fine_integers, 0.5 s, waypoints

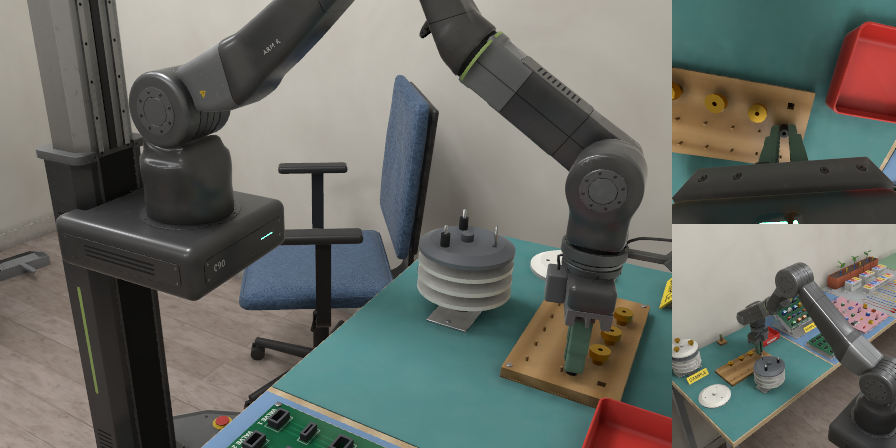R 697 -57 38, 0 0 -100, 20 -98 0, 12. Base. Camera 745 -754 480, -44 81 -39, 88 47 0
69651,-5740,3756,31230,3143,-48,1183,0,0,0

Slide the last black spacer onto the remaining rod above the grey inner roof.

68959,-5187,7687,31303,2981,-42,899,-39,3,-1
